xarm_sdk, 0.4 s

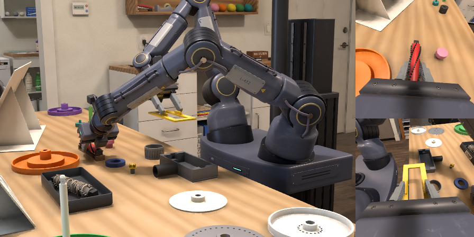R 306 -122 936, 0 81 -58, 100 1 0, 53. L 541 -218 827, 0 -77 -64, -100 -1 0, 32. Base. Camera 1005 1186 1188, -48 -86 -19, -87 49 -1
right.set_servo_cartesian([305.9, -121.8, 935.6, 179.9, -54.6, 90.4])
right.set_gripper_position(407)
left.set_servo_cartesian([540.8, -218.4, 826.8, 179.7, -50.2, -89.5])
left.set_gripper_position(247)
base.move(0.0, 0.0, 0.0)

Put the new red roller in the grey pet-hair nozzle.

right.set_servo_cartesian([306.0, -121.9, 935.7, 179.9, -54.5, 90.4])
right.set_gripper_position(331)
left.set_servo_cartesian([540.6, -217.8, 839.4, 179.6, -50.1, -89.3])
left.set_gripper_position(0)
